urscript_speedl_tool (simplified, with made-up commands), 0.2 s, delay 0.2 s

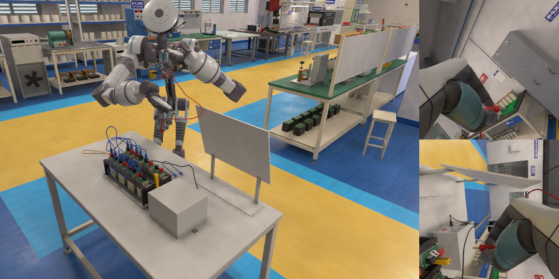R -224 598 1338, -14 63 -76, 96 -12 -27, 0, tips 21 45 153, 24 73 154, 9 56 79. L -198 331 1370, 0 66 -75, 32 71 63, 0, tips 22 -44 153, 24 -71 155, 9 -56 79. Base. Camera 920, 1 44 90, 100 -3 0

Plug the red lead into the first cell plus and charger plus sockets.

right: speedl(in_tool([0.054, 0.022, 0.137, -0.02, 0.18, -0.09]), a=5)
right: rq_move(255)
right: set_thumb([0.000, 0.000, 0.000])
right: set_index([0.000, 0.000, 0.000])
right: set_middle([0.000, 0.000, 0.000])
left: speedl(in_tool([-0.039, 0.001, 0.110, 0.00, 0.09, -0.68]), a=5)
left: rq_move(255)
left: set_thumb([0.000, 0.000, 0.000])
left: set_index([0.000, 0.000, 0.000])
left: set_middle([0.000, 0.000, 0.000])
set_base([0.000, 0.000, 0.00])
